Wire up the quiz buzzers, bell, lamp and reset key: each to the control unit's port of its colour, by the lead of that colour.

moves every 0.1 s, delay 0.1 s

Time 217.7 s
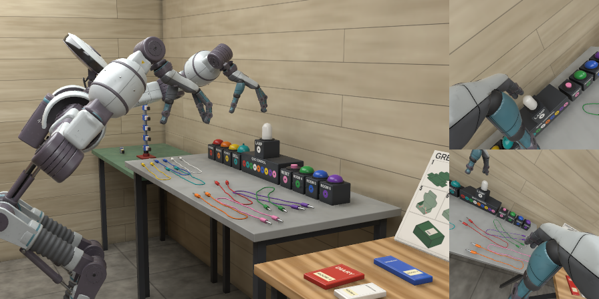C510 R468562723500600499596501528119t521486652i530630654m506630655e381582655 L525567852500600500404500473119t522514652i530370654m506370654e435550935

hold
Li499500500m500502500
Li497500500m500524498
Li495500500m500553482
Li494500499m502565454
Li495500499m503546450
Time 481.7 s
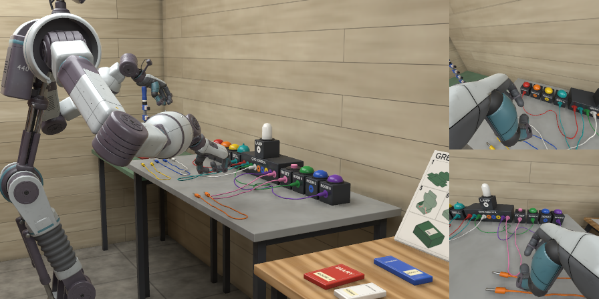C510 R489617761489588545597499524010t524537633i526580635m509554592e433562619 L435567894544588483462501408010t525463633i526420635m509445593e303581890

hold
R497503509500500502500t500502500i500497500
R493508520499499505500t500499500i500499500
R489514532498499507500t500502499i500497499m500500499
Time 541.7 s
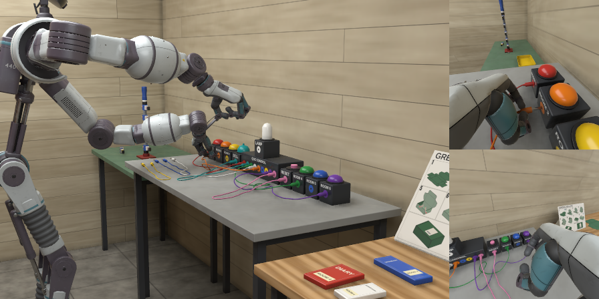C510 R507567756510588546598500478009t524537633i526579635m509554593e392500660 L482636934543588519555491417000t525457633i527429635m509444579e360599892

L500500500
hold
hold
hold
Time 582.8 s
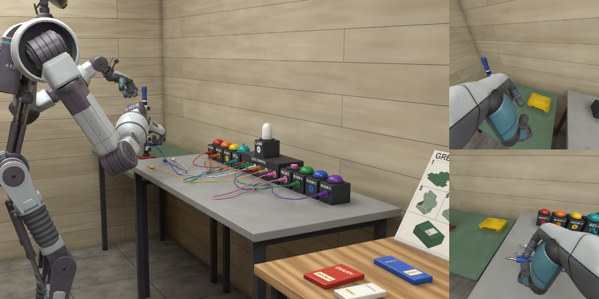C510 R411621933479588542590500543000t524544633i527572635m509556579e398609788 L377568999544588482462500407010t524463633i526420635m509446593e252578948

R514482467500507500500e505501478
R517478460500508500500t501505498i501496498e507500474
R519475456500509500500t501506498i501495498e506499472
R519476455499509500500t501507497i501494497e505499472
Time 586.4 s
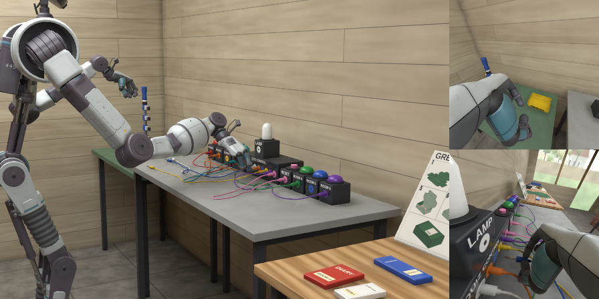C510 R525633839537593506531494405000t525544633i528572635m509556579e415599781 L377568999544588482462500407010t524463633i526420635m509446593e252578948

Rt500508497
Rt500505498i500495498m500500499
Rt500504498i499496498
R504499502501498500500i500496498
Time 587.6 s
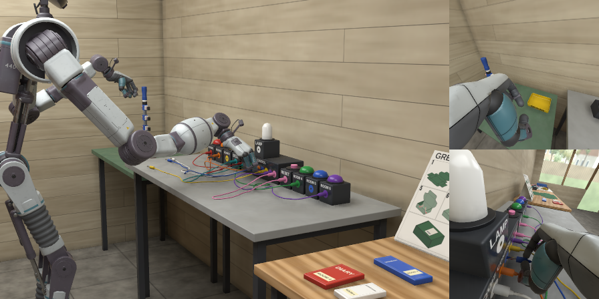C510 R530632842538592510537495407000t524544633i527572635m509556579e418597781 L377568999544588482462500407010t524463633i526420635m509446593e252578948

hold
hold
R502502501502500497500t501506498i501495498
R504504502503500493500t501510496i501491496m500500501
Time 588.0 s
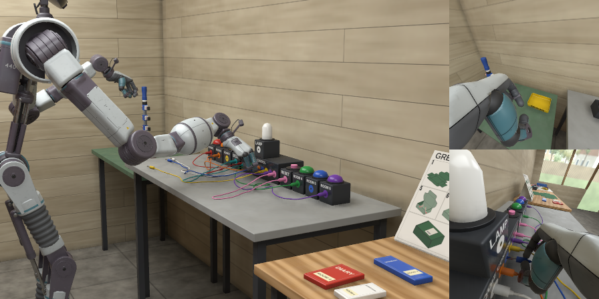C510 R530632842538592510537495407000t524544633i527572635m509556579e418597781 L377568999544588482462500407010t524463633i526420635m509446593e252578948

R506505503503500493500t501514493i502487493
R507503504502500494500t501512494i502489494
Rt502507496i502493496m500499503
Rt502499499i500502499m500500507
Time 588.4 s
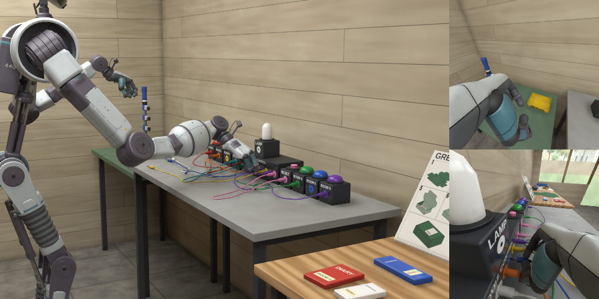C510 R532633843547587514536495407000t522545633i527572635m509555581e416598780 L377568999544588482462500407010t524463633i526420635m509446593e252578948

Rt502492501i499507500m500500507
Rt502491501i499508500m500500508
Rt503491502i499507501m500499506
Rt503491502i499503500m500499505
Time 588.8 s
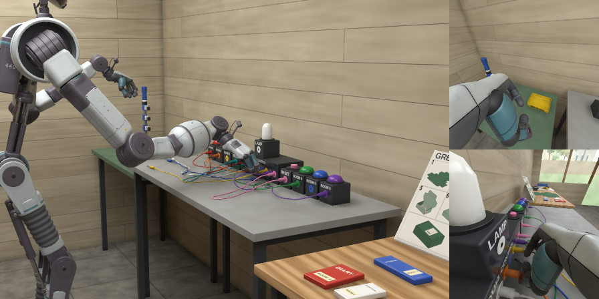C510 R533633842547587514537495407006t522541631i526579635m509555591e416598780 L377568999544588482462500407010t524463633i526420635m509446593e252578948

Rt504491503
Rt504491503i500501500
R497504500i500501501
R493505497t504492503i500500501
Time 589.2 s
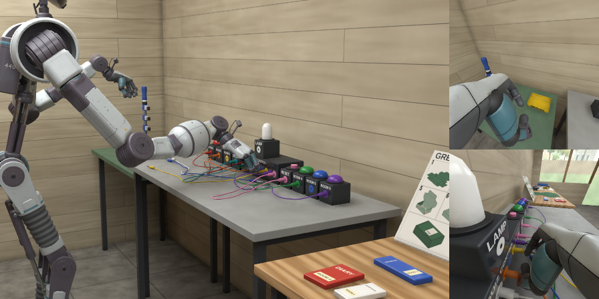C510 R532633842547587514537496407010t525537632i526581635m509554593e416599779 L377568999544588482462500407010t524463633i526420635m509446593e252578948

R490505494t502493503i500499500
R490504494t499495503
R493503496t497497502
R496502498t496499501
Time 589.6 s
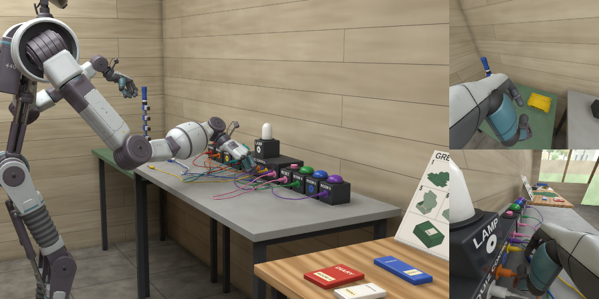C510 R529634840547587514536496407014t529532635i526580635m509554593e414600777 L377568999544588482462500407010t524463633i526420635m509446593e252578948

Rt495500500
Rt496501499i500498500
Rt498506499i501495500
Rt499506499
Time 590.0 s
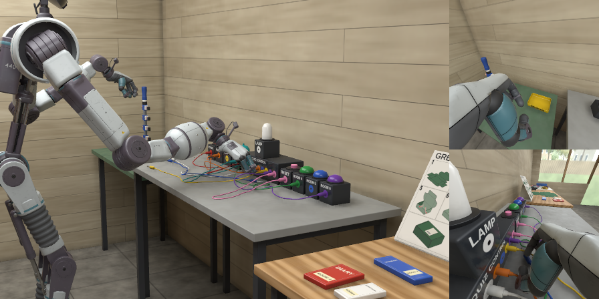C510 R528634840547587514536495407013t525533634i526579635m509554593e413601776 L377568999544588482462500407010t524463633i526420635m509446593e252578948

Ri500495500
Rt499503499i500495500
Ri500495500
Rt500503500i501495500
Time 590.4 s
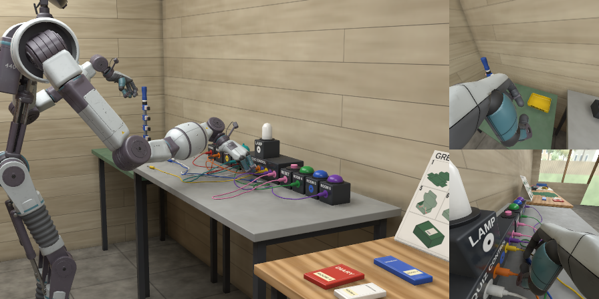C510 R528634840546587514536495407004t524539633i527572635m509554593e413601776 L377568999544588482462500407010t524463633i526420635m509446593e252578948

Rt500504500i501495500
Rt500505500i501495500
Rt500505500i501495500
Rt500505500i500495499
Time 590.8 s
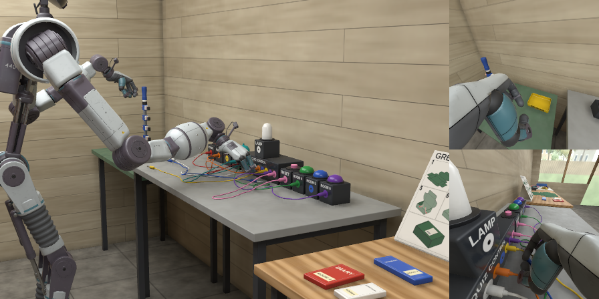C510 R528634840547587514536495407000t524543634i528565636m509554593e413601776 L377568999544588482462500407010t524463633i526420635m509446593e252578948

Rt500505500i500496499
R501500501t500505499
R504500502t500506499
R507500504t500506499
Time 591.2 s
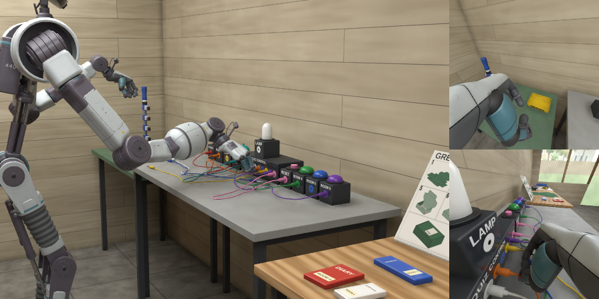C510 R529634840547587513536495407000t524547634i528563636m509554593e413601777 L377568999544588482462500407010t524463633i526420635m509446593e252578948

R509501504t500506499
R509501505t501506499e508493505
R510501505t502507499
R511500505t502502499i500498499
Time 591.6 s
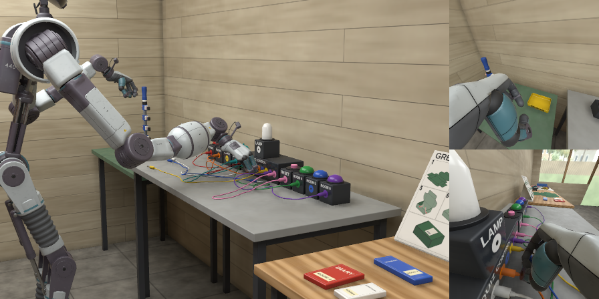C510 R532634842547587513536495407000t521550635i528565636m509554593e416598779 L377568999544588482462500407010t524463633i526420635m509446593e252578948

R511501506t504508495i502492495m500500498
R512501506t506516490i503485490m500500496
R511503505t508524484i505478483
Rt511524485i505478483m500500496
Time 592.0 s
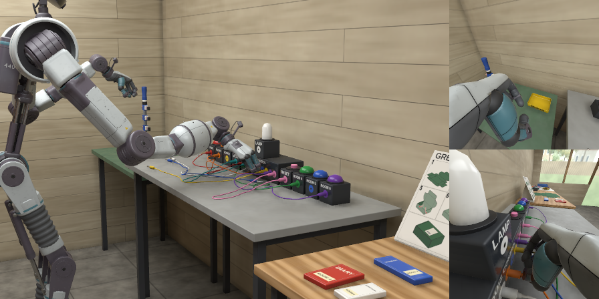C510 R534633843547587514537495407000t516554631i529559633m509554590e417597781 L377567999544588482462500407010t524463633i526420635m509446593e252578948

Rt512522487m500500496
Ri503489492m500500496
Rt513517491i502492495m500500496
Rm500500496
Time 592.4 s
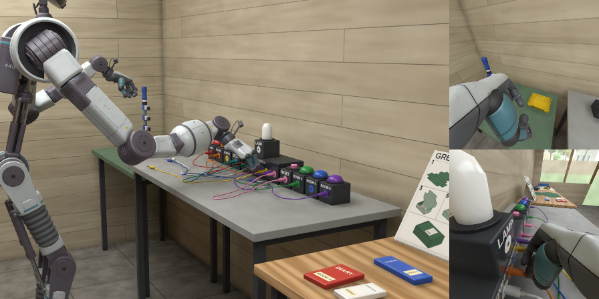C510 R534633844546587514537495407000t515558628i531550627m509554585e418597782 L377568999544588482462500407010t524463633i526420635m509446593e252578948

Rt513518490i502491493m500500496
Rm500500496
Rm500501497
hold
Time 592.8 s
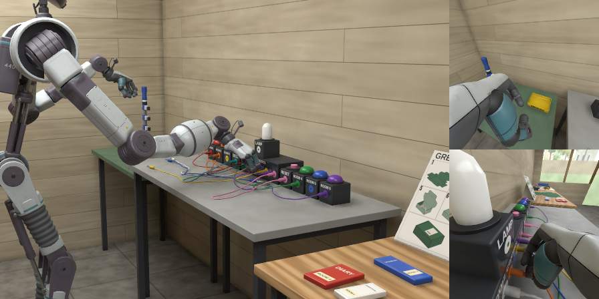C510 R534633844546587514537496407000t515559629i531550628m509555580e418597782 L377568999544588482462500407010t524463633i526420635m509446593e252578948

Rm500501499
hold
R505504498
R502504497
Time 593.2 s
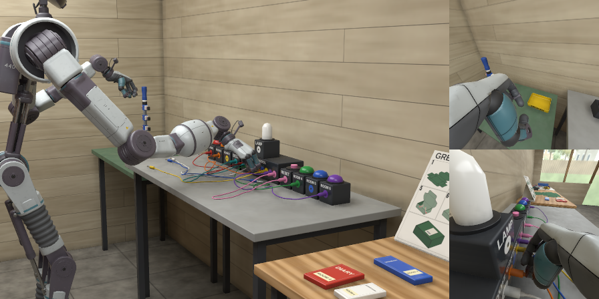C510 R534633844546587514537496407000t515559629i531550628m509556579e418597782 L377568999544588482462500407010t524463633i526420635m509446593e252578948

R500504496
R500504496
Rt512517490
Rt509507495i500501499m500499504
Rt507491502i497518505m500498509
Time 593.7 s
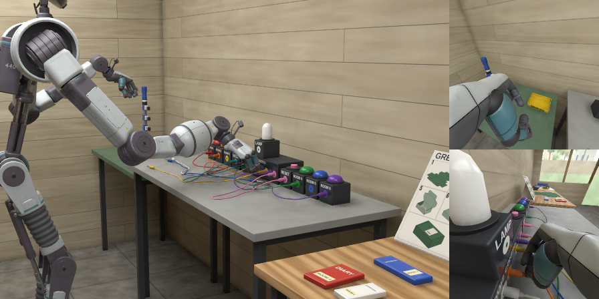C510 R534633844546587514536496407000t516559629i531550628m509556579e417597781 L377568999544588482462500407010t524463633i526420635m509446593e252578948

Rt505480505i496526507m499501510
Rt505477506i496525508m499500508
Rt507476506i496522507m500500503
Rt508480504i498510503m500500502
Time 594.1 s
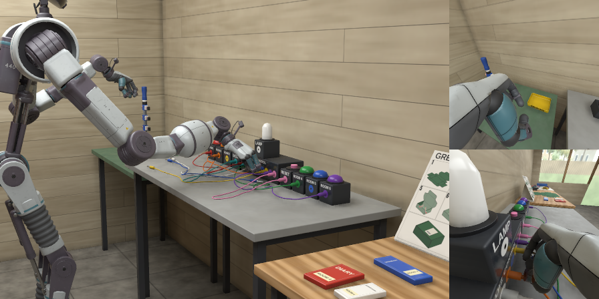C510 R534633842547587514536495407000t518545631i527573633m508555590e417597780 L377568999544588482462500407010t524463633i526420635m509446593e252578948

Rt509483503i498508503m500500502
R501504505t510486502i499506502
R499499504t511488502i499505502
R496492502t508492502i500501501m500500501
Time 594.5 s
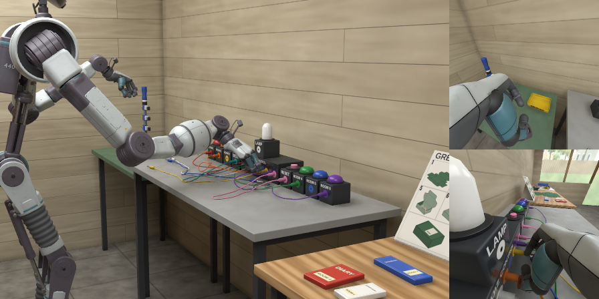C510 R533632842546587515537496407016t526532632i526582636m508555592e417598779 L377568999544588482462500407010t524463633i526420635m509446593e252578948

R489485498t504496501i500498499
R482481493500501500500t497505500i500497499
R475481487t494509499i500497499e491508481
R473482485t494509499e491509478
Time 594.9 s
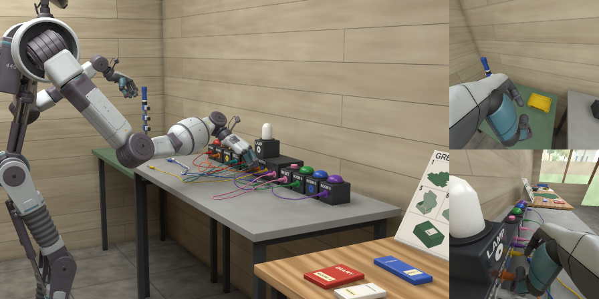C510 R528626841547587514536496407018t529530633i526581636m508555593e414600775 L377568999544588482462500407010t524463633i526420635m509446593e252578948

R477486488500500501500i500499500e491507482
R483491492e493505488
R492494496t500501501
Rt500500501
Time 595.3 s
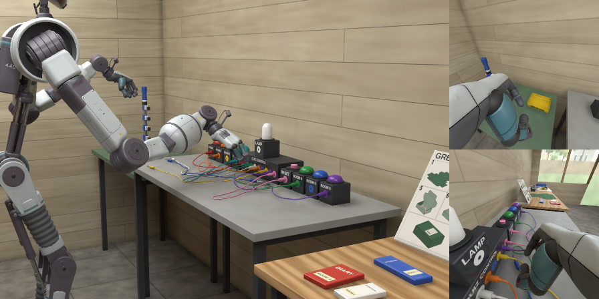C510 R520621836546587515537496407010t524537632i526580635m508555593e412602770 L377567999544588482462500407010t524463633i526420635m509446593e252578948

hold
hold
R496503503500504501500t500501500i500498500
R492505506501508503500t500499500i500499500
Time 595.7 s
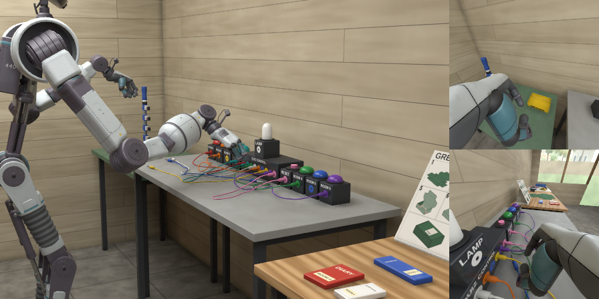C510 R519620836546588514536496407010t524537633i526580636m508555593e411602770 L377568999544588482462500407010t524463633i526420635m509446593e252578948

R489507511501512505500t500502499i500497498m500500499
R486508513500515507500t500501500i500498500m500499500
R484509514500517508500t500500501i500499500m500499500
R484510514501518508500t500503499i500497499m500500499e489499550
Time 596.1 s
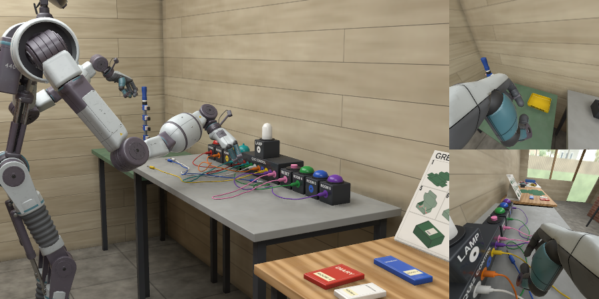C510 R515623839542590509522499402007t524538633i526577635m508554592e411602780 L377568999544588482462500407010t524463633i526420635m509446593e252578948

R485510514502518507500t500501500i500499500m500501500e475502565
R483514513502517507500i500499500e468501570
R484524512501514506500t500500501i500501501m500500501e477497550
R487532509501511505500e491496525
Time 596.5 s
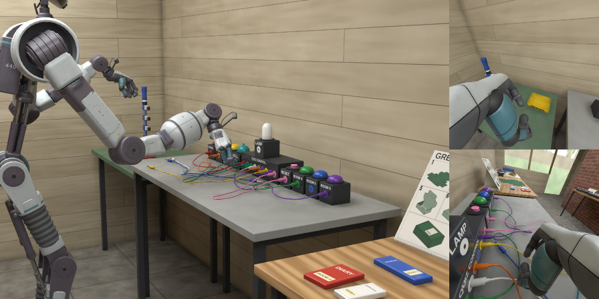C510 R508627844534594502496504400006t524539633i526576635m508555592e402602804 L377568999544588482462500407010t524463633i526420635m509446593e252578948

R494533504500507503500e501498503
R498527500500503501500e506500492
R500520499e507500488
R500515500e504500491
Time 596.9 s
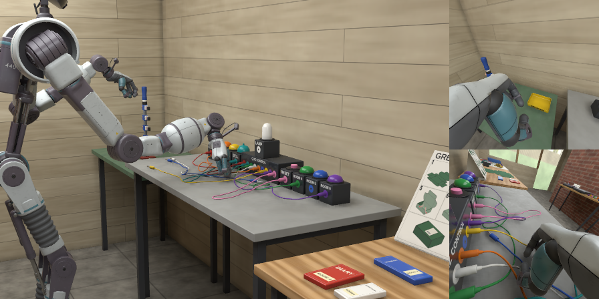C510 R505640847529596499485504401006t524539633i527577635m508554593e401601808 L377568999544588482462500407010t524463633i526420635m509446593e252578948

R499509501
R499507500t499501501i500498500
Rt498504501i500495500
Rt498504501
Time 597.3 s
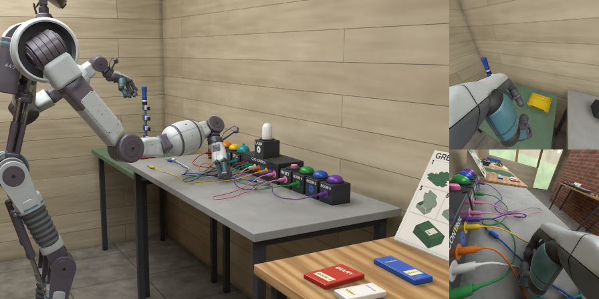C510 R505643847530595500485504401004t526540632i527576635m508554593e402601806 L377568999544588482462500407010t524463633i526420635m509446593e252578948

R500506499t498498500i500495500
Ri500495500
Ri500495500
Rt498499501i500496500
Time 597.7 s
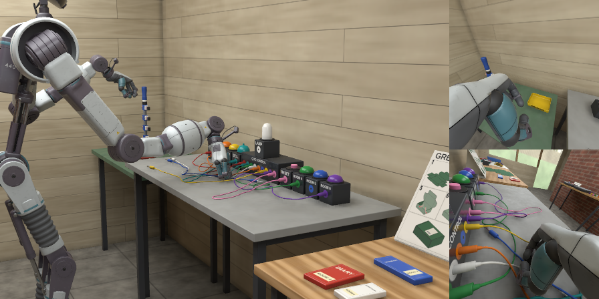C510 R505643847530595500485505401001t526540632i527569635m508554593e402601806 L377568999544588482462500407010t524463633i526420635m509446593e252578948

Ri500496500
Ri500496500
Ri500496500
Rt498501501i500501500
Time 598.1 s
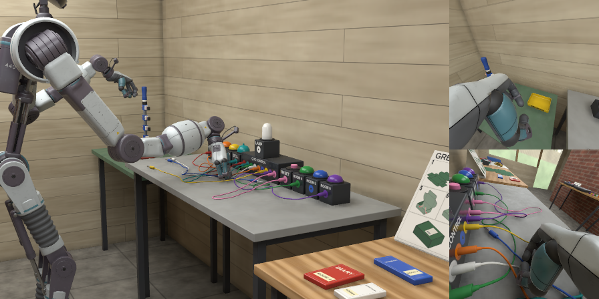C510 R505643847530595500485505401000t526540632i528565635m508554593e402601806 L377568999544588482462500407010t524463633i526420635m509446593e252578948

Rt499505501i501498499m500500499
Rt499508499i501495497m500499496
Rt499510498i501492496
R500505498t499510497i501493496m500500496
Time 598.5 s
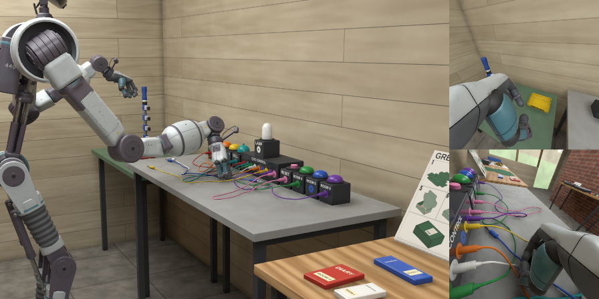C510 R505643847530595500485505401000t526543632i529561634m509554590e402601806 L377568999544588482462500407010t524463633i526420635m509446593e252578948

R498501497m500500496
R497496495i501493496m500500496
R496493492499497500500t499510497m500500496
R495491489500493499500i502492495m500500496
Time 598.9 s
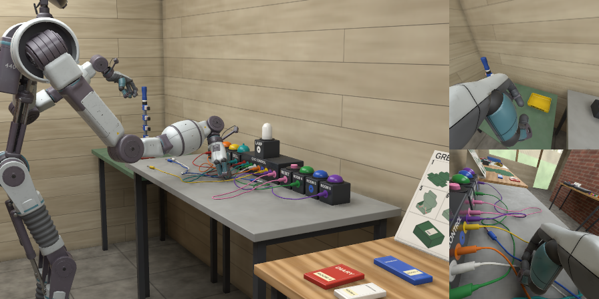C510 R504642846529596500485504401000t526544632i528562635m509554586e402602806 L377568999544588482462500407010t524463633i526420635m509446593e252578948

R492491483500489498500m500500496
R490490479500485497500t500510496i502491494m500500497
R489489475500483497500m500501497
R488490473500483497500e485517450
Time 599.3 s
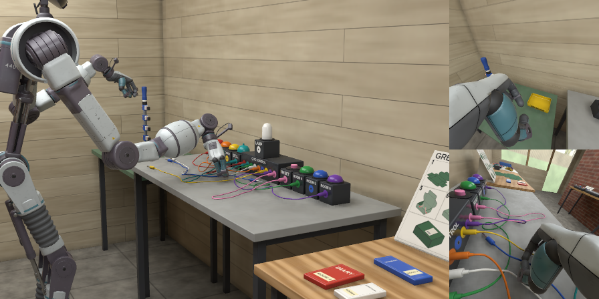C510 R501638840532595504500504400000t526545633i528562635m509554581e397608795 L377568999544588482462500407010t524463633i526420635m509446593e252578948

R486492472500484498500m500502498e485515449
R485495471500485498500e483513449
R485498471501486498500e481510451
R484500470501487498500
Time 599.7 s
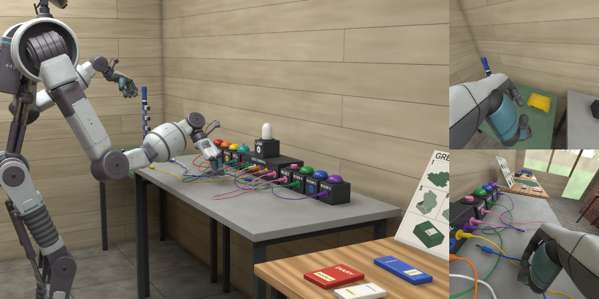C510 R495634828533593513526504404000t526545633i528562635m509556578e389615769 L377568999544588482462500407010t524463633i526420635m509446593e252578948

R483502470500488499500
R483503471500489499500
R483505474501491499500
R483507476501493499500e480501462
